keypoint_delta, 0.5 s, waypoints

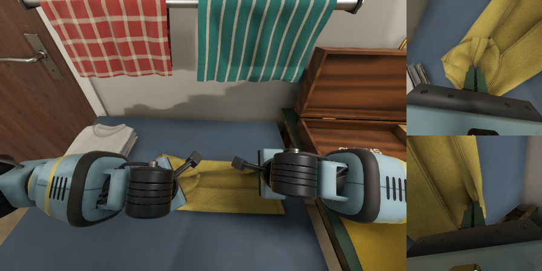R 163 438 277, 3 83 55, 4 -55 83, 3. L -81 431 246, 2 83 56, 44 49 -75, 3. Base. Head 3 46. Camera 1241, 0 72 70, 100 0 0

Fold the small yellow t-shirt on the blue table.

R500499501500498502500504495 L504501485499498502503502495 B500500500 E500499
